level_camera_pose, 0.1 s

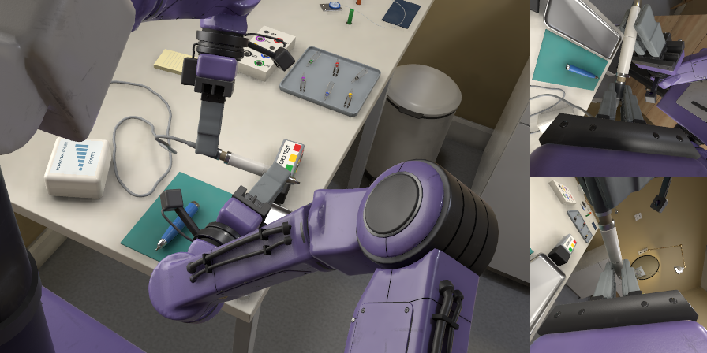R 77 632 606, 51 -6 86, 16 -98 -16, 16. L -21 605 637, -7 82 -56, -4 -57 -82, 14. Camera 801, 7 72 69, 100 -10 0
R519658401551494586516402484016 L495651409493582444496443418014

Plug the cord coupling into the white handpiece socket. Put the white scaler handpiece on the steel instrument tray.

R519658401551494586516403484000 L496651409493582443496443418000
